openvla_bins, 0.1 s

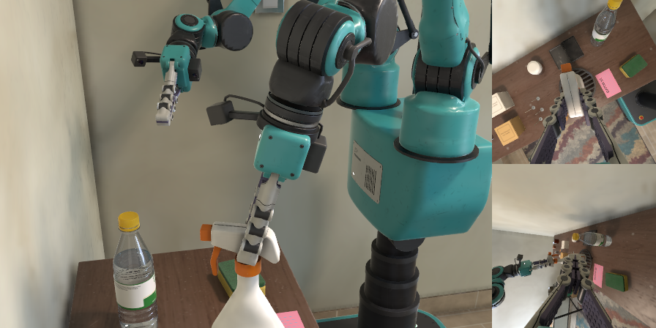R -149 -88 980, -9 75 -66, 5 66 75, 0. L 7 95 660, -26 88 40, 9 -39 92, 23. Camera 616, 0 -92 -39

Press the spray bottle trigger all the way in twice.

128 128 128 128 128 128 0 128 130 129 128 128 128 139
